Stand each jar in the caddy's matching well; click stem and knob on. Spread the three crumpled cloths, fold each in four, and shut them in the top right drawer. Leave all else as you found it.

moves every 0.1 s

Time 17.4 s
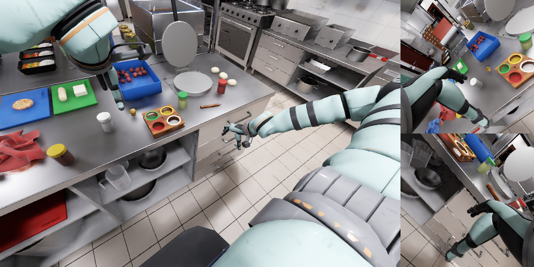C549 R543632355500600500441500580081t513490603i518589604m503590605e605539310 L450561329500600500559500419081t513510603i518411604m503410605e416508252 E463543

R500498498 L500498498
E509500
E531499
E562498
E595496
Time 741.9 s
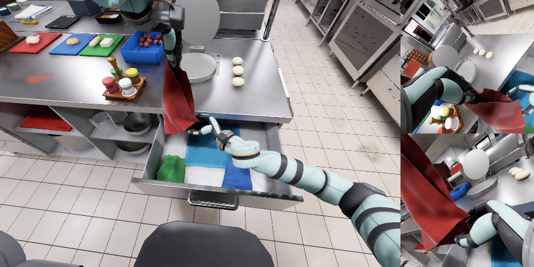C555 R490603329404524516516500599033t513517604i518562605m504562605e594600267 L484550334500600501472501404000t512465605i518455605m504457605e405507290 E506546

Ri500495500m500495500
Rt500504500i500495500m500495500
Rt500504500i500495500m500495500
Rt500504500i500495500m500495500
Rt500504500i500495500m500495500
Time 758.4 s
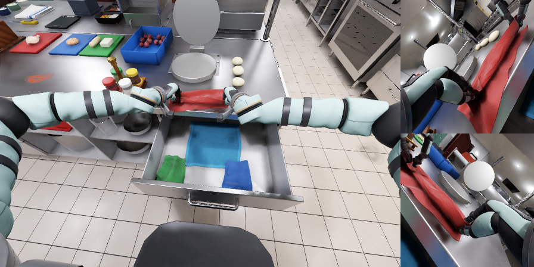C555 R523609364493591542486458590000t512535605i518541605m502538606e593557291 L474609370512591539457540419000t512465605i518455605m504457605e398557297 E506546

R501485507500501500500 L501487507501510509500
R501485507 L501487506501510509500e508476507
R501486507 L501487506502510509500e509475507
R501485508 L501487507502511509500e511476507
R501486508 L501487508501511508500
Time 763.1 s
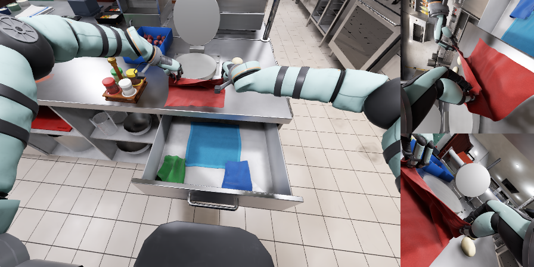C555 R522597380494591542486458590000t512535605i518541605m502538606e584548295 L473599387503593537400505495000t512465605i518455605m504457605e427529308 E506546

R498509488 L498508488498501500500
R498508488 L497507488497501501500
R498509488 L498507487497502501500
R499508488 L498506488496502501500
R498509487 L498507488495502501500
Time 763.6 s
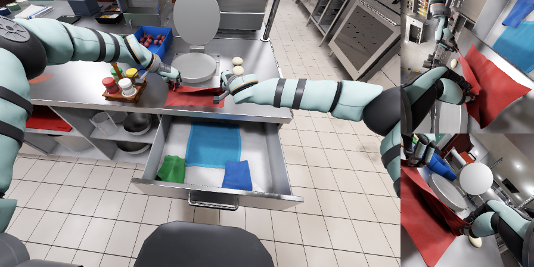C555 R521602374494591542486458590000t512535605i518541605m502538606e586552294 L471604381502595531400503497000t512465605i518455605m504457605e425529307 E506546

R498509488 L499507488494503501500e500510502
R498509488 L498507488494503501500
R499509488 L497507489495502501500
R499509489 L498507489496502501500
R499510489e500506499 L499508488497502501500
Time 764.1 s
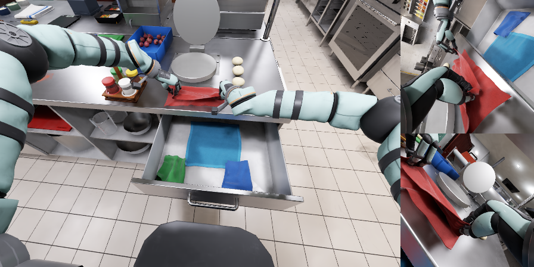C555 R520608368494591542486458590000t512535605i518541605m502538606e588556293 L470608375502597522400502502000t512465605i518455605m504457605e423531307 E506546

R498509489e499505499 L499508488498501501500
R498507490 L498506490
R499506492 L499504492
R500504495 L499503494
R500501497
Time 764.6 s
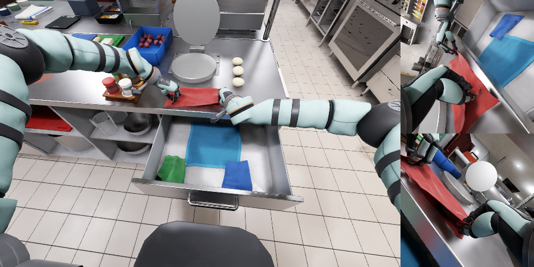C555 R519612365494591542486458590000t512535605i518541605m502538606e588559292 L469612371501598521400501502000t512465605i518455605m504457605e422531307 E506546

L500499498
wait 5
L501498500
hold
hold
hold
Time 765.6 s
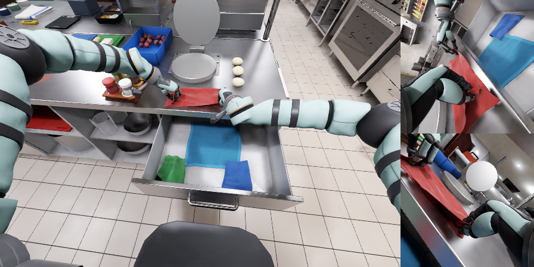C555 R519612364494591542486458590000t512535605i518541605m502538606e588560292 L470612372501598521400501502000t512465605i518455605m504457605e422532307 E506546

L500499498499501500500
L499499498
R500499498 L499499497498501500500
L498498496496501501500
R499499498 L498498496495502501500
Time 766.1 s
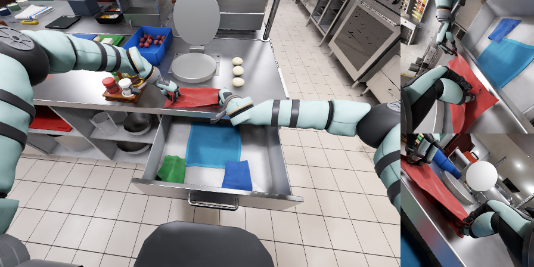C555 R519612364494591542486458590000t512535605i518541605m502538606e588560292 L469613371501599516400501504000t512465605i518455605m504457605e423532308 E506546

R499499498 L498499495495502501500
R500499498501500501500 L498500495496502501500e501510502
R500499497 L498499496496502501500
L498498497497501500500
L499498497498501500500
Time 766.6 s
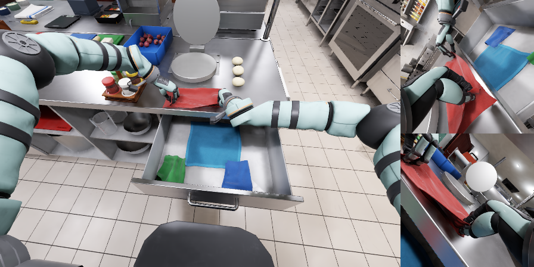C555 R518612363494590542487457589000t512535605i518541605m502538606e589560292 L468613369501600509400500508000t512465605i518455605m504457605e423534308 E506546

R500499499 L499499498
hold
hold
hold
R500499498500499500500
L501499498
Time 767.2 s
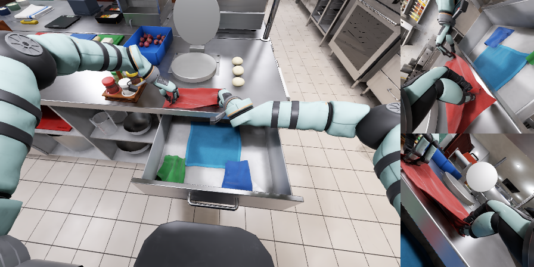C555 R518613363493590542486457589000t512535605i518541605m502538606e588560292 L468613369501600508400500508000t512465604i518455605m504457605e424535308 E506546

R501500498 L501500498501500500500
R501501499499500500500 L500501499
R500501499 L500501499
R500501499 L500501499
R500499499 L500499499i499511496
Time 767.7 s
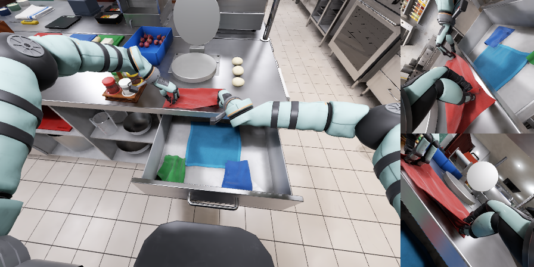C555 R518613364493591541486458590000t512535605i518541605m502538606e588561293 L468613369501600509400500508000t512465605i518455605m504457605e424536309 E506546

hold
L500499499
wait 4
R501499498
R501499497501501499500 L499499498500499501500
R500499496
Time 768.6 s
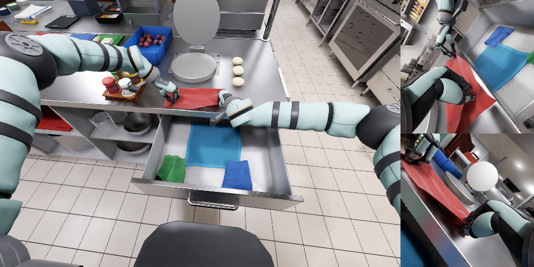C555 R518613363493591541486458590000t512535605i518541605m502538606e588561292 L468613369501600509400500508000t512465605i518456605m504457605e424535308 E506546

R500500495
R500500495
R500500495 L500500498
R500500495 L500499498
R500500495 L499499498
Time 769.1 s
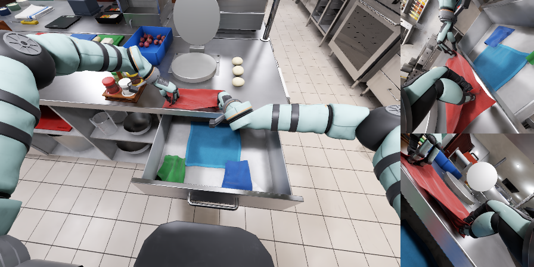C555 R518613361494591542487458590000t512535605i518541605m502538606e589562292 L468613369500600509400500507000t512465605i518456605m504457605e423535308 E506546

R500501495
R501501495 L500499498
R501500495
hold
hold
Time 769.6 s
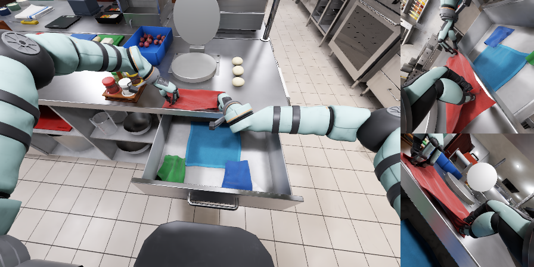C555 R518613359494591542486457589000t512535605i518541605m502538606e590562291 L468613368500600509400500507000t512465605i518456605m504457605e423534308 E506546

hold
R501499499t502514494i499490495m502496497 L500498498t502485494i499508496m500504497
R501498498500500501500t501503498i500500499m501505499 L500497498500501500500t502498498i500498499m500496499
Rt501491499i499512500m500515500 Lt501511500i500489500m500487500
R501498499t500487500i499514500m500517500 Lt501515500i500487500m500486500
Rt500485500i498514499m501515499 Lt501516500i500487500m500488500
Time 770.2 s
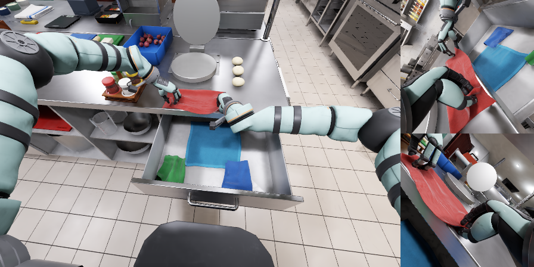C555 R518613359493590542487457590011t513529604i518552605m503553605e590562291 L468613368500600509400500508017t513475604i518445605m503444605e423534308 E506546

Rt500486501i499507500m501507500 Lt500509500i500494500m500494500
Rt500488501i500502500m500502500 Lt500503500m500498500
Rt500489501
Rm500499500
hold
Rt499491502
Rt499491502
hold
Rt499491502
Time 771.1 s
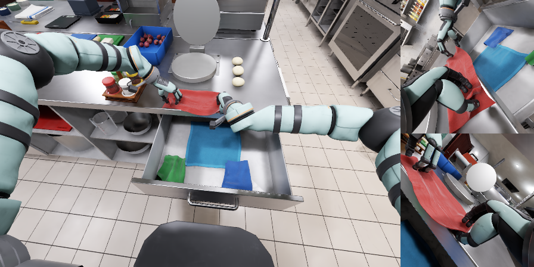C555 R518612359493590542487457589022t513522604i518557605m504557605e590562291 L468613368500600509400500508027t513480604i518441605m503441605e423534308 E506546

Rt499486501i500505500m500505500 L500498499t500503500i500497500m500497500
R500500498t499483501i500506500m500506500 L500497499t500504500i500496500
R501497497t499482501 L500494499m500497500
R501493495499499500500t500484501 L501490498
R501487494500498499500t500496500 L502486498
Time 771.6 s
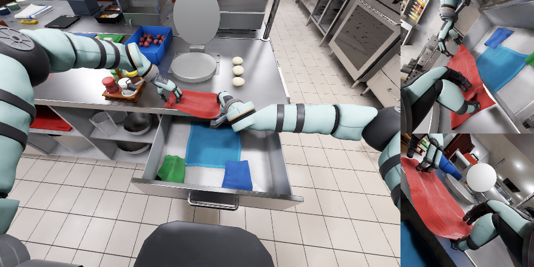C555 R518610357493591541486458590044t512506605i518562605m504563605e591561291 L468610368500600509400500508034t513484604i518437605m503438605e423533308 E506546

R502482494500496497500t501507500 L503483497501499499500
R502481496499493495500t501510499 L506483495501500499500
R502485500499490494500e504478500 L509485493501501500500
R504489504499488493500t500504500e503478500 L512488492502501500500
R504491505499487492500e502479500 L514490493503501499500
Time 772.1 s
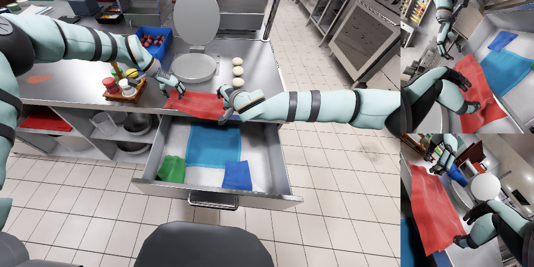C555 R520604358497592539466462586035t513515604i518562605m504563605e594551291 L472603366501599512400500509034t513484604i518437605m503437605e422527306 E506546

R504491504499487492500 L515492492503501499500
R503491504499487492500 L515492492
R503491504499487492500 L514492492502501500500
R504492504499488493500 L513492492503501499500
R503493503499490494500 L512494493502501499500
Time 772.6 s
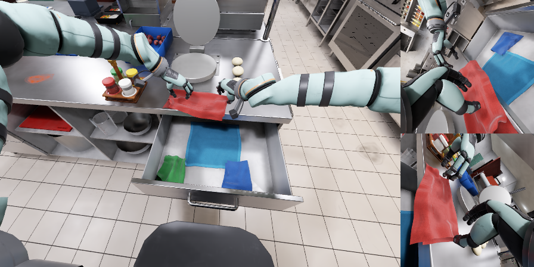C555 R521600361501593537442470576035t513516605i518562605m504563605e594541290 L480600362503599516401501510034t513484604i518437605m503437605e423522305 E506546

R502494502500493495500 L508495495
R501496501500496497500 L505496497501500500500
hold
R500498499
hold
hold
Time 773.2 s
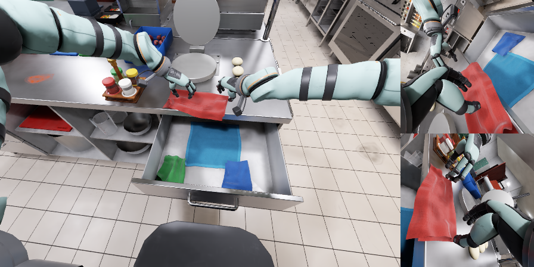C555 R522599361503593537437473573035t513516605i518562605m504563605e593537290 L482599362503598517401501511034t513484604i518437605m503437605e423521305 E506546

B501500500
B507500500
B515500500
B518500500
B512500500
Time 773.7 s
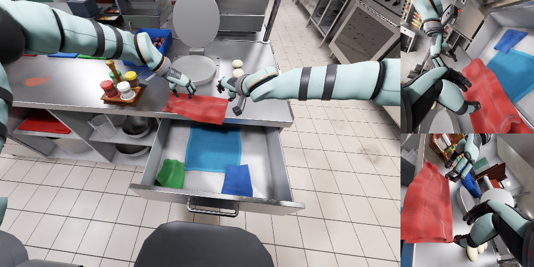C555 R522599362503593537437473573035t513516605i518562605m504563605e593537289 L482600362503599517401501511034t513484604i518437605m503437605e424521304 E506546

hold
hold
hold
L500497496
hold
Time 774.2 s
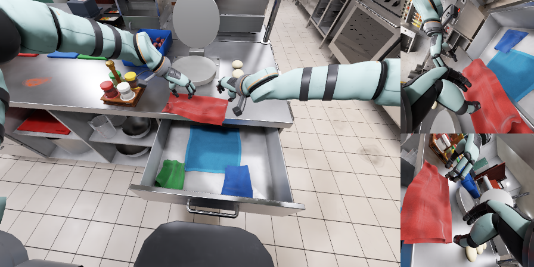C555 R522598362503593538437472573035t513516605i518562605m504563605e594537292 L482599362503598518401501511034t513484604i518437605m503437605e423521306 E506546

hold
hold
hold
hold
R500498498500499500500 L502498496
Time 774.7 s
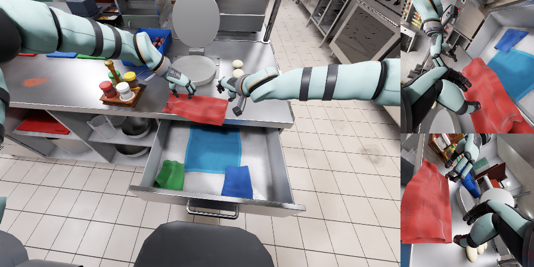C555 R522599361502593537437472573035t513516605i518562605m504563605e594537290 L482599361503598517401501510034t513484604i518437605m503437605e423520305 E506546

R499500501500497499500 L505499497501500500500
R499501503499494498500 L509499496501501500500
R498502503498491497500 L513499493502501500500
R497502504498489496500 L517499490503501500500
R497502504498488496500 L519499489503502500500
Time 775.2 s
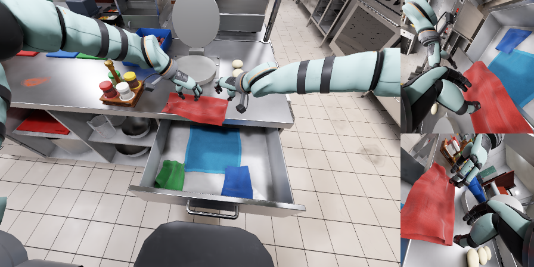C555 R521600363502594535427477564035t513516605i518562605m504563605e590533291 L488599359503598520401500512034t513484604i518437605m503437605e425519305 E506546

R497502504498487496500 L519500488502502500500
R496504504498487497500 L519500489502502500500
R497503506499488497500 L519500490503502500500
R499499507500488496500e435471503 L519501489503502500500
R499499506499488495500e459494503 L519502490502501500500
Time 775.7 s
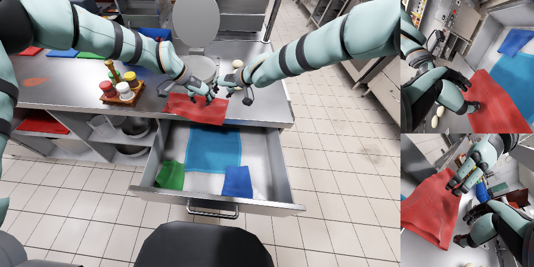C555 R519602367500594533411485543035t513516605i518562605m504563605e566516294 L500600353503597525401500516034t513484604i518437605m503437605e431517305 E506546

R498507502497487495500e478510506 L520503491
R499510501497487496500e488518507 L521504493501500500500
R500513501497488496500e491522508 L521507493
R500512501497489496500e492522507 L518506494
R499509501498491497500e493520506 L514504495
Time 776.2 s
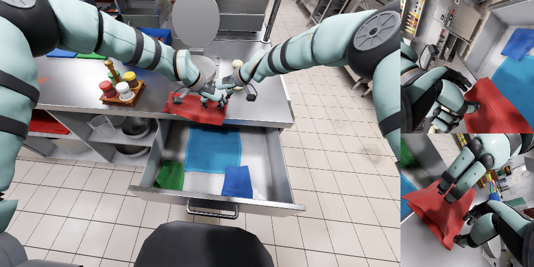C555 R518608369500596527403494522035t513516605i518562605m504563605e558523297 L510604350503597526401499516034t513484604i518437605m503437605e439518306 E506546

R498506499498494498500e496517505 L510503496
R499503499499496499500e499513503 L506501497
hold
hold
hold
R500499499 L500499499
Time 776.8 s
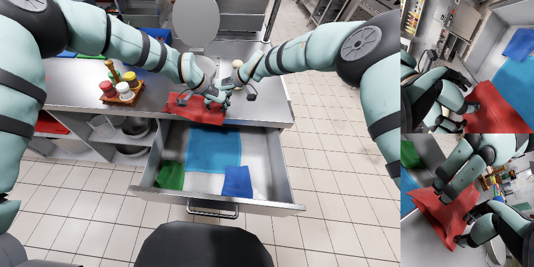C555 R518610369500597526402495517035t513516605i518562605m504563605e558527298 L512605349503597526401499516034t513484604i518437605m503437605e441519307 E506546

R500501501
R500502501e502511502
R500503500e504511502
R500501499e503509502
R500502498
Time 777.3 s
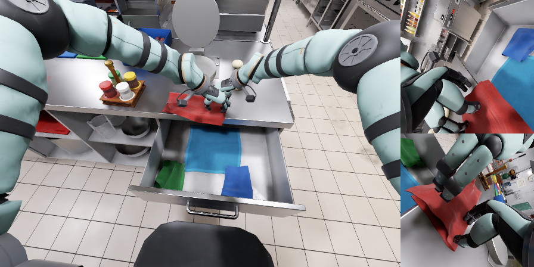C555 R518612370500597526402496517035t513516605i518562605m504563605e559530298 L512605350503597526401499516034t513484604i518437605m503437605e442520307 E506546

R500501499
R500502498
R500502498e503509502
R500502499e503510502
R500502499e502509501
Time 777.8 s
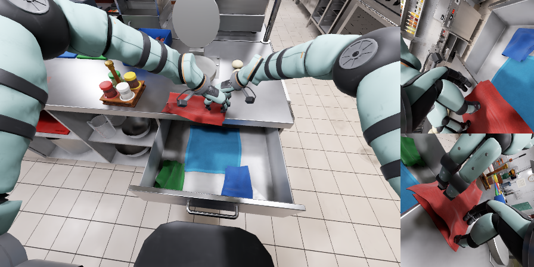C555 R518614370500596526402496517034t512516605i518562605m504563605e560532299 L512605350504597526401499516034t513484604i518437605m503437605e442520307 E506546

R500503498e502508501
R500504499e502510502
R500499499t501500500e498504501
hold
Rt502500500
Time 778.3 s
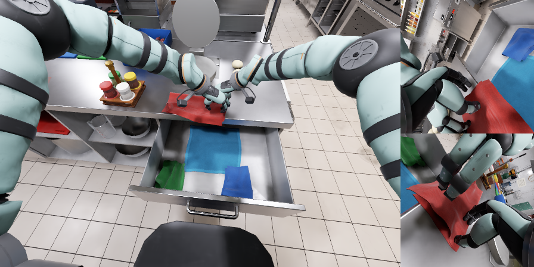C555 R518614370500597526402496517034t512516604i518562605m504563605e561533299 L512606350503597526401499516034t513484604i518437605m503437605e442520307 E506546

hold
hold
Rt502500500
hold
hold
R500500499t503500500
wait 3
R500500499
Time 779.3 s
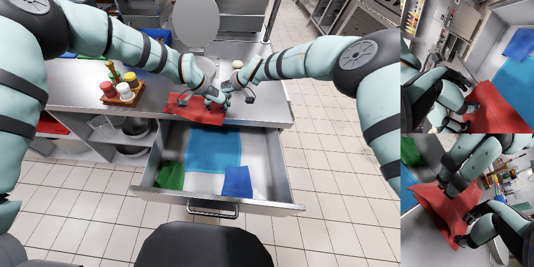C555 R518614371500597526402496517034t512516604i518562605m504563605e561533299 L512605350503597526401499516034t513484604i518437605m503437605e442520307 E506546

R500500501
R500500502
R500500503
R500500503
R501500503t500500501
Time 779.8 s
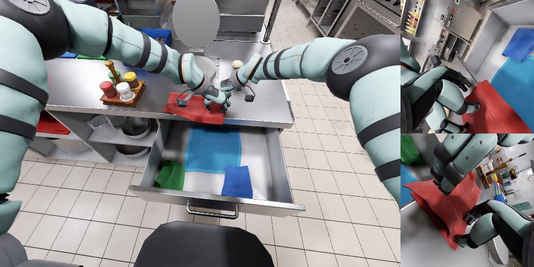C555 R518614373500597526402496517034t514516604i518562605m504563605e560534299 L512605350503597526401499516034t513484604i518437605m503437605e442520307 E506546

R501500503
R500499502
R500499503
R500499503t500499500
R500499502t499499500
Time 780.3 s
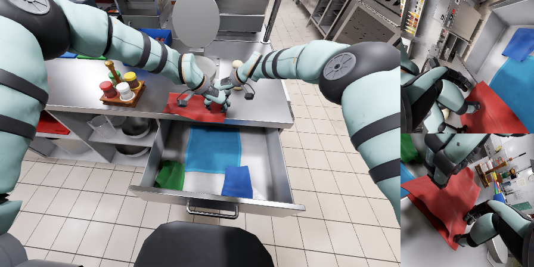C555 R518613375500597526402496517034t514516605i518562605m504563605e558537300 L512605350503597526401499516034t513484604i518437605m503437605e442520307 E506546

hold
hold
hold
L500499500
L501501501
Rt500500499 L502503501
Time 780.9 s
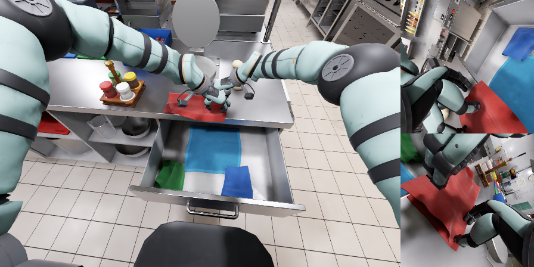C555 R518614375500597526402496517034t513516605i518562605m504563605e558537300 L512606350503597526401499516034t513484604i518437605m503437605e442520307 E506546

L502504503
L502505504
L503507505
L503506505
L502505503
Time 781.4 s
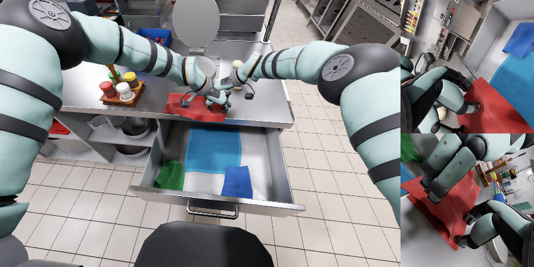C555 R518614375500597526402496517034t513516604i518562605m504563605e558537299 L514610353503597526401499516034t513484604i518437605m503437605e444525308 E506546

L501503502
L501501501
Rt500500501
hold
hold
L499499499500501500500
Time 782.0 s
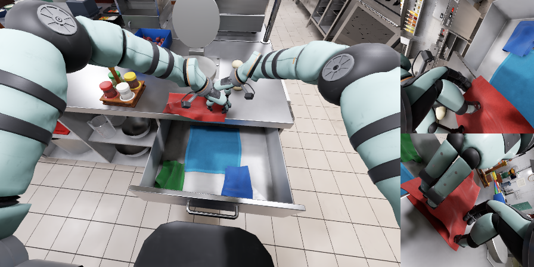C555 R518614375500597526402496517034t513516605i518562605m504563605e558537300 L514611354503597526401499516034t513484604i518437605m503437605e445526309 E506546

L499501500
L499502500
L500502499
Rt500499500 L500502499
L500502499
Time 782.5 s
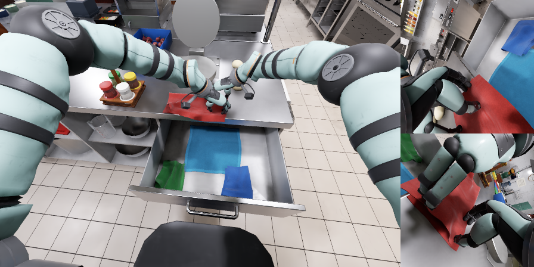C555 R518614375500597526402496517034t513516605i518562605m504563605e558537300 L514613354504597526401499517034t513484604i518437605m503437605e445528309 E506546

L500501499
L500501499
L500502499
L500502498
L500503498
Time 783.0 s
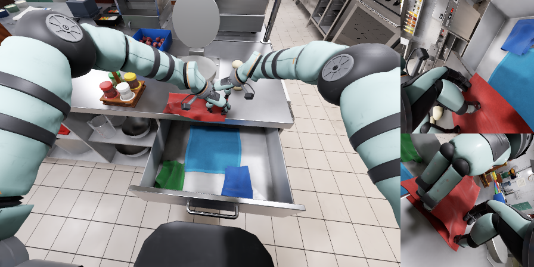C555 R518614375500597526402496517034t513516605i518562605m504563605e558537300 L514614354504597526401500517034t513484604i518437605m503437605e445529310 E506546

Rt500500499 L500499499i500500501
hold
hold
R500498498 L500499499
hold
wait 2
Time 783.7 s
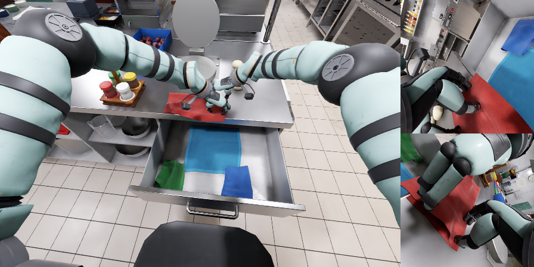C555 R518614375500597526402496517034t513516604i518562605m504563605e558537300 L514614354504597526401500517034t513484604i518438606m503437605e445529309 E506546

R500499499 L500500499500500501500
R500500499 L500501499i500499500
R500501499t500500501 L500502499
hold
R500501499 L499502500
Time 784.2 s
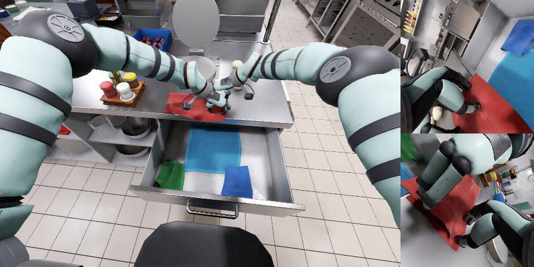C555 R518614376500596526402496517034t512516604i518562605m504563605e558538300 L514614355504597526401499517034t513484604i517438605m503437605e445529310 E506546

Li501498500
hold
Rt501500500
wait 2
R500502499t501503500i500498500m500497500 Lt500497500i500502500m500503500
Rt501505500i500496500m500495500 L500502499t500495500i500504500m500505500
hold
Rt501504500i500496500m500495500 Lt500496500i500504500m500505500
